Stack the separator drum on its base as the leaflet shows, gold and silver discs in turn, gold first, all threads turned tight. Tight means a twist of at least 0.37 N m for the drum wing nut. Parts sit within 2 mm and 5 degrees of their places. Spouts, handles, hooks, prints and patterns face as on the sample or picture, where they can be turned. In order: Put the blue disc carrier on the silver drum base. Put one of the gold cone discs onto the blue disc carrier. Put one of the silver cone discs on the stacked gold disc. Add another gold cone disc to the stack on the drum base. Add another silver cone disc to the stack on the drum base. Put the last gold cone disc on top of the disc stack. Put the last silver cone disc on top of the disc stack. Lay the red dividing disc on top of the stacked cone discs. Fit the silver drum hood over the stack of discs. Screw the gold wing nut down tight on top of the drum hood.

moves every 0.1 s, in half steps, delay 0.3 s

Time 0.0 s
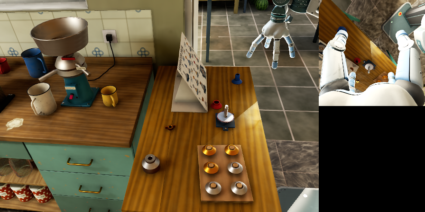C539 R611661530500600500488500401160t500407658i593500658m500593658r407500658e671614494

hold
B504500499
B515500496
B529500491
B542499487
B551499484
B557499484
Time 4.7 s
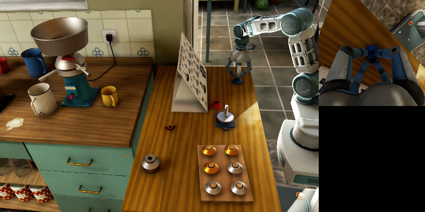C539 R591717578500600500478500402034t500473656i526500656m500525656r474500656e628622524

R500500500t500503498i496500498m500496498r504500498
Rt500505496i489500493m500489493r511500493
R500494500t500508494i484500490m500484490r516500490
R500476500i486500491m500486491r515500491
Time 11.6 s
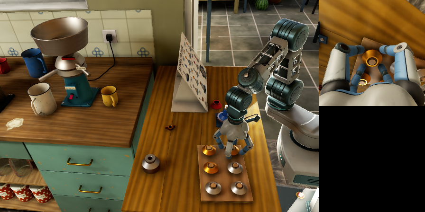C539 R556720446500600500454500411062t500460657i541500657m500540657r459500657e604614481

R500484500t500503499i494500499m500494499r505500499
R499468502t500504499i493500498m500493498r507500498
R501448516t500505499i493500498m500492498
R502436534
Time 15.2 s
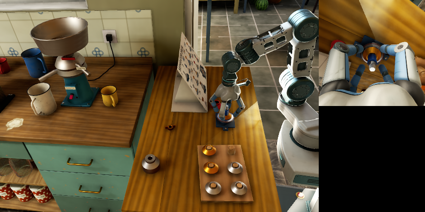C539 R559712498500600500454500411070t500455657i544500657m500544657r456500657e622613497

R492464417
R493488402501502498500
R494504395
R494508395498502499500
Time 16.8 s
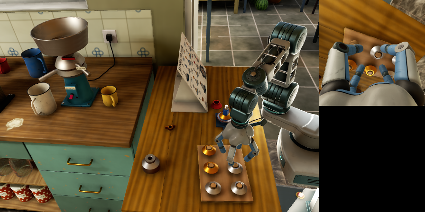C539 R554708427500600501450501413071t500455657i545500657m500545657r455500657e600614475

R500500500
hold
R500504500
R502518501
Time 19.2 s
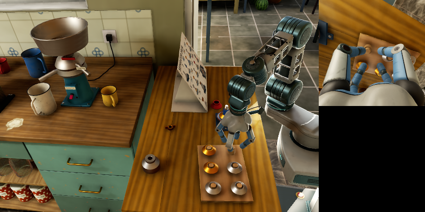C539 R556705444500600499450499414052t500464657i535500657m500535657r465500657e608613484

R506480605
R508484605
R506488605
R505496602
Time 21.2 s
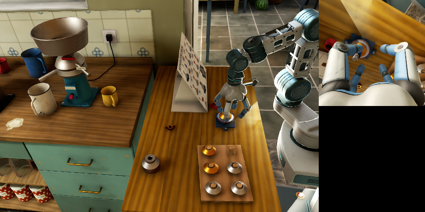C539 R562706483500600500450500414071t500455657i544500658m500544658r455500658e628613496

R485502389
R485502391
R485502391
R486502392
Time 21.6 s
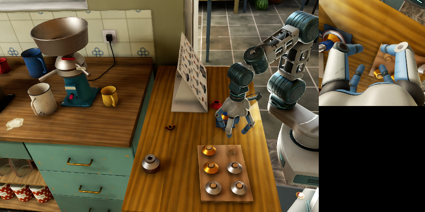C539 R559706460500600500450500414071t500455657i545500658m500545658r455500658e619613492

R487508395
R488514404e451512444
R490516427
R493516453
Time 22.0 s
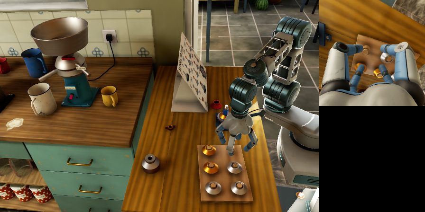C539 R556707437500600500450500414071t500455657i545500658m500545658r455500658e607613483

R498510477
hold
hold
hold
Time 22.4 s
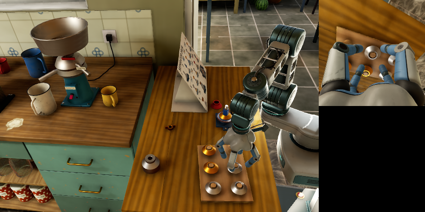C539 R554710423500600500450500414071t500455657i545500658m500545658r455500658e598615472

hold
hold
R499518502
R497536501
R497544501
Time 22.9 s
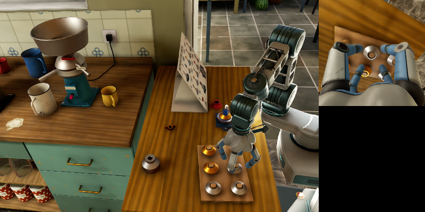C539 R554711423500600500450500414071t500455657i545500658m500545658r455500658e598615472

R499540502t500505500i495500500m500495500r506500500
R502524501
R500510500t500505500i495500500m500495500
Rt500505500i495500500m500495500r505500500
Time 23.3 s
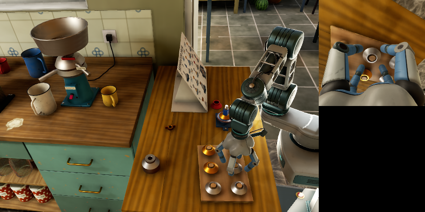C539 R554717423500600500450500414071t500455657i545500658m500545658r455500658e596616470

Rt500501500i499500500m500499500r502500500
Rt500503499i494500498m500494498r507500498
Rt500502500i498500500m500498500r502500500
Rt500503500i495500499m500495499r505500499
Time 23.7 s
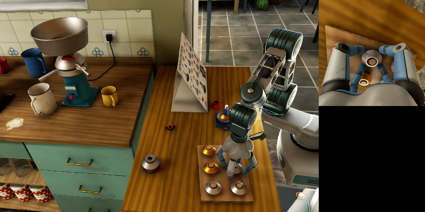C539 R554720423500600500450500414060t500461657i539500658m500539658r461500658e595616469

R500498500t500505499i492500498m500493498r508500498
R500486500
R500472500
R500462500
R500462500t500503499
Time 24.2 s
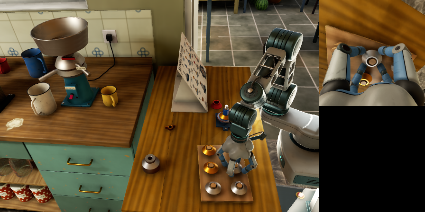C539 R554720423500600500450500414054t500464657i537500657m500536657r464500657e595616469

R500476500
hold
hold
hold
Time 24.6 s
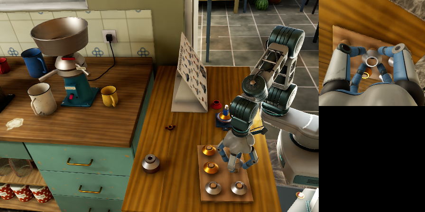C539 R554712423500600500450499414053t500464657i536500657m500536657r464500657e597615471

R503496517
R504490539
R504482566
R506478587
R507474598
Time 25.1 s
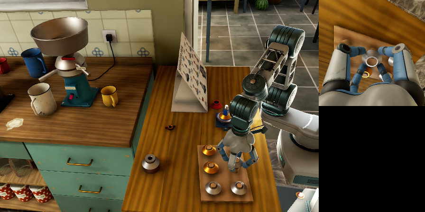C539 R554712424500600500450500414053t500464657i536500657m500536657r464500657e598615472

R506472605
R506472605
R506474605
R508474605
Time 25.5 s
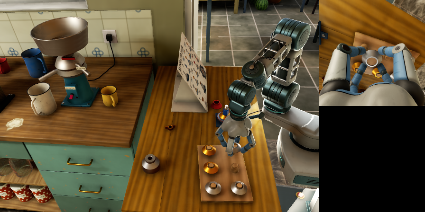C539 R555707441500600499450499414053t500464657i536500657m500536657r464500657e607614483

R508474605e545494527
R506478605
R508486605
R505496602
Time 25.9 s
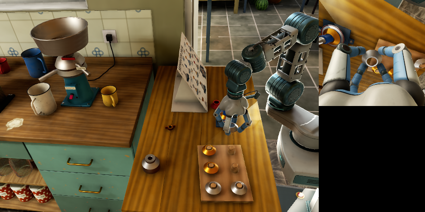C539 R557701463500600499450499413053t500464657i536500657m500536657r464500657e619614492

R506504596
R506506576
R502504552
R501500527
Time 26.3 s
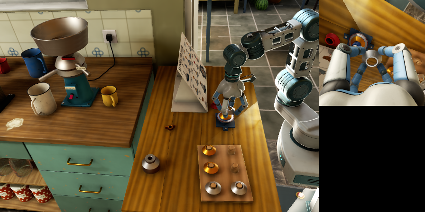C539 R558698486500600499450499413053t500464657i536500657m500536657r464500657e627613496

hold
R500500500
hold
R499502497
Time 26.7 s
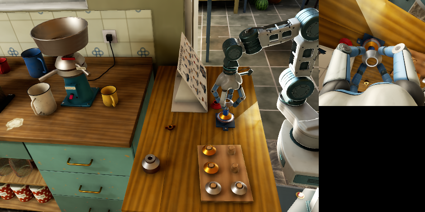C539 R559699498500600499450499413053t500464657i536500657m500536657r464500657e628613497

R500514500
R500528500
R500542500
R500552500
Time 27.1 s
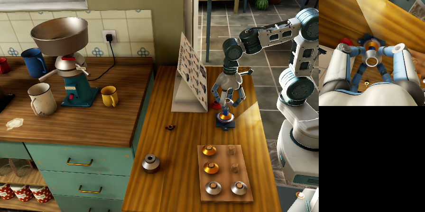C539 R559699498500600500450500414053t500464657i536500657m500536657r464500657e628613497

R500554500
R500552500
R500540500
R500528500t500503499i495500498m500496499r506500498
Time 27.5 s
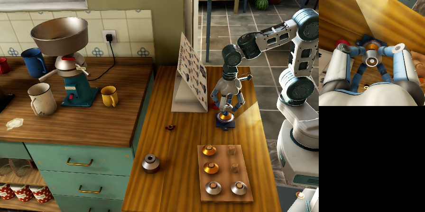C539 R559708498500600500450500414053t500464657i536500657m500536657r464500657e625613497

R500516500t500501500i498500500m500498500r502500500
Rt500499500i501500500m500501500r499500500
Rt500497500i503500500m500503500r496500500
R500498500t500495500i505500500m500505500r494500500
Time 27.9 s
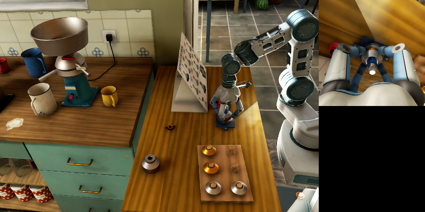C539 R559717498500600500450500414054t500464657i536500657m500536657r464500657e620613497

R500484500t500492500i508500500m500508500r491500500
R500462500t500494500m500506500r493500500
R500432500t500497500i504500500r496500500
R496412494i501500500
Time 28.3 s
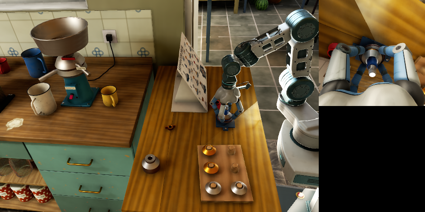C539 R559717498500600500450500414059t500461657i539500657m500539657r461500657e620614497

R484422468
R467444438
R454474414501502498500
R450498404
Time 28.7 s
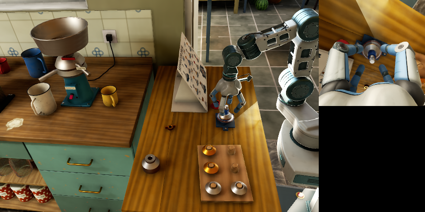C539 R559704497500600500450500414071t500455657i545500657m500545657r455500657e626613496

R451514402500502500500
R451522402
R452528405497502501500
R451534406498504499500
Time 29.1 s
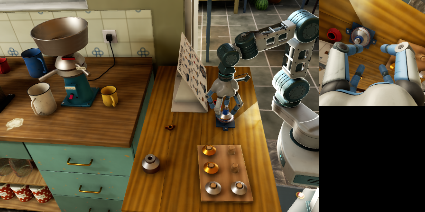C539 R551697481500600500449500414071t500455657i545500657m500545657r455500657e619613493

R453536412
R457536418499502502500e436518457
R468532436e454518467
R481524460499502502500
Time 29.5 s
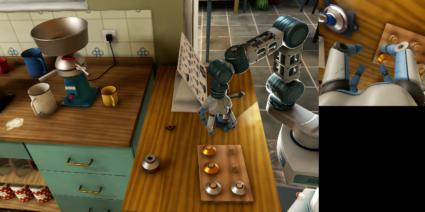C539 R540703461501600500447501415071t500455657i545500657m500545657r455500657e603614485

R489514482
R496504494
hold
hold
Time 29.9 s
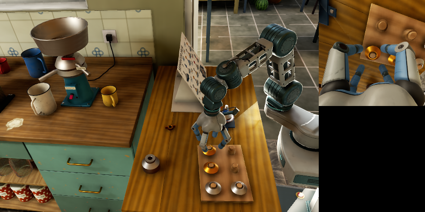C539 R533710447501600500446501416071t500455657i545500657m500545657r455500657e592617477

hold
hold
R501518503
R500536504
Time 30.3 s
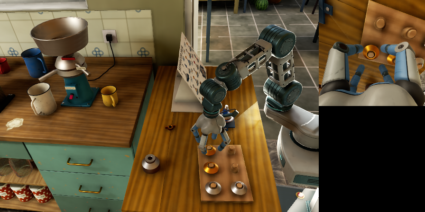C539 R533710446500600500446500416071t500455657i545500657m500545657r455500657e592618477

R500544504
R501540503t500504500i495500500m500496500r505500500
R500524500
R500510500t500504500i495500500m500496500r505500500
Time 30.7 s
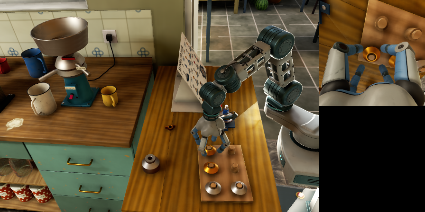C539 R533715447500600500446500416071t500455657i545500657m500545657r455500657e590618477

Rt500504500i495500500m500496500r505500500
Rt500504500i495500500m500496500r505500500
Rt500504500m500496500
R500498500t500501499i497500499r503500499
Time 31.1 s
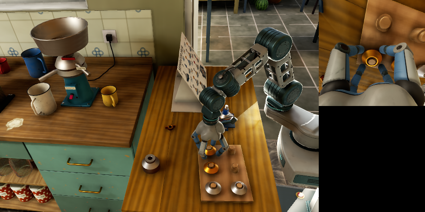C539 R533720447500600500446500416063t500459657i540500657m500541657r460500657e588619476

R500482500t500504499i493500498m500493498r507500498
R501464503r508500498
R510446520i493500498
R521438541i493500498
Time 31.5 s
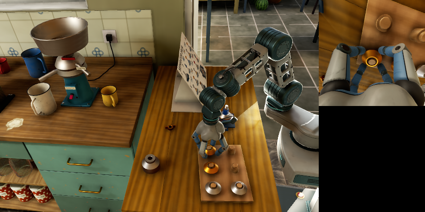C539 R533719447500600500446500416056t500463657i537500657m500538657r463500657e589619476

R535444567
R545458587
R550466596
R551468599
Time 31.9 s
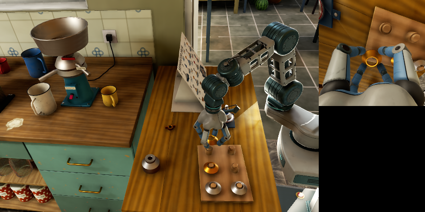C539 R536708453500600500446500416054t500463657i536500657m500536657r464500657e595616480

R552472597
R552478597
R551490599
R547498593
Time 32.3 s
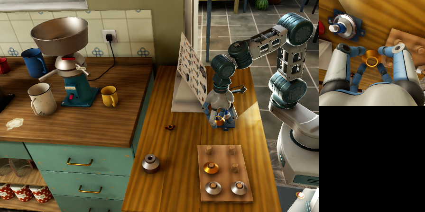C539 R546701473500600499446499416054t500463657i536500657m500536657r464500657e611613490

R537502572
R526502548
R513502524
hold
